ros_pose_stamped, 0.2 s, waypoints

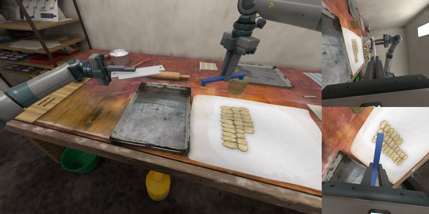R 644 -281 238, 0 0 -100, -96 -29 0, 19. L 650 121 262, -8 -100 1, 0 1 100, 5. Base. Head 0 42. Camera 141 1 516, 74 0 -67, 0 -100 0
right_pose: {position: {x: 0.6443, y: -0.2812, z: 0.2381}, orientation: {x: -0.802, y: 0.597, z: 0.001, w: 0.001}}
right_gripper: {position: 0.0191}
left_pose: {position: {x: 0.6504, y: 0.1212, z: 0.2617}, orientation: {x: 0.704, y: -0.028, z: -0.026, w: 0.709}}
left_gripper: {position: 0.0048}
base: {forward: 0.0000, left: 0.0000, turn_left: 0.000}
head: {pan: -0.001, tilt: 0.732}

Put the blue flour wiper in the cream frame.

right_pose: {position: {x: 0.6438, y: -0.2807, z: 0.2389}, orientation: {x: -0.802, y: 0.597, z: 0.001, w: 0.000}}
right_gripper: {position: 0.0005}
left_pose: {position: {x: 0.6499, y: 0.1214, z: 0.2624}, orientation: {x: 0.702, y: -0.027, z: -0.027, w: 0.711}}
left_gripper: {position: 0.0005}
base: {forward: 0.0012, left: -0.0580, turn_left: -0.047}
head: {pan: -0.003, tilt: 0.732}
